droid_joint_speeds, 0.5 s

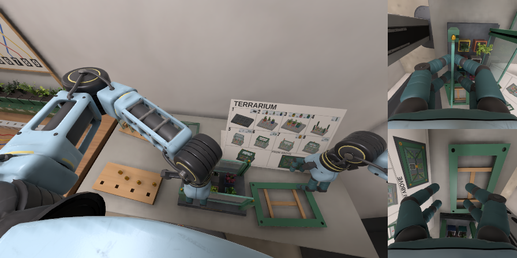R joints 96 78 -114 121 -99 74 30, 385 -318 120, 1 0 -100, -97 -24 -1, 46, tips 19 -31 131, 19 31 131, -19 30 131, -19 -30 131. L joints 87 26 -95 139 -96 86 121, 230 33 181, -2 -3 -100, 99 12 -2, 0, tips 19 7 130, 19 -6 130, -19 -6 130, -19 7 131. Torso joints 763. Base. Head 15 53. Camera 125 18 635, 58 15 -80, 26 -97 0

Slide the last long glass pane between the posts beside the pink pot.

[0.00, 0.00, 0.00, 0.00, 0.00, 0.00, 0.00, 0.60, 0.000, 0.000, 0.000, 0.000, 0.000, 0.000, 0.000, 0.000, 0.000, 0.000, 0.000, 0.000, -0.10, 0.00, -0.16, -0.05, -0.20, -0.07, -0.02, 1.00, 0.000, 0.000, 0.000, 0.000, 0.000, 0.000, 0.000, 0.000, 0.000, 0.000, 0.000, 0.000, 0.000, 0.000, 0.000, 0.000, 0.00, 0.00]
